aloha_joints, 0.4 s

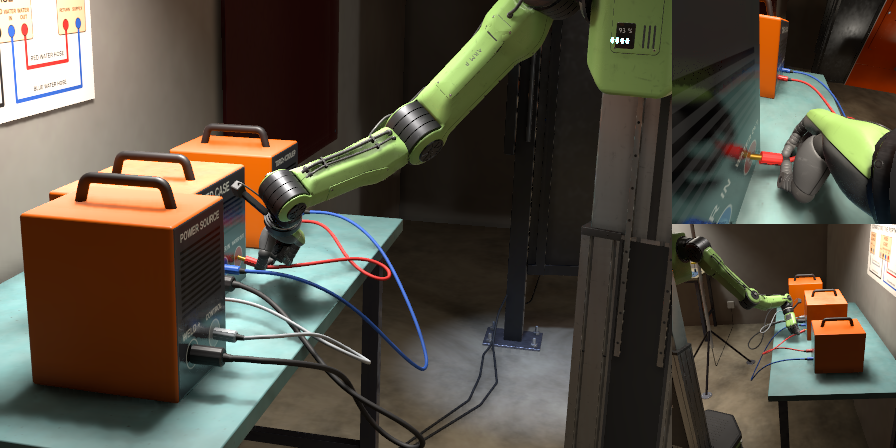R joints 13 36 59 -101 160, 336 -582 30, 10 -40 -91, -98 -19 -2, 0, tips 14 36 106, 19 53 109, 7 45 63, -10 44 55. Torso joints 861. Base. Camera 1653 497 588, -79 -55 -27, -57 82 1
[0.234, 0.630, 1.036, -1.768, 2.788, 0.00, 0.014, 0.036, 0.106, 0.019, 0.053, 0.109, 0.007, 0.045, 0.063, -0.010, 0.044, 0.055, 0.861, 0.000, 0.000, 0.000]

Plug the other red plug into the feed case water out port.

[0.232, 0.631, 1.047, -1.768, 2.796, 0.00, 0.019, 0.049, 0.099, 0.022, 0.040, 0.100, 0.007, 0.044, 0.063, -0.010, 0.044, 0.055, 0.861, 0.000, 0.000, 0.000]
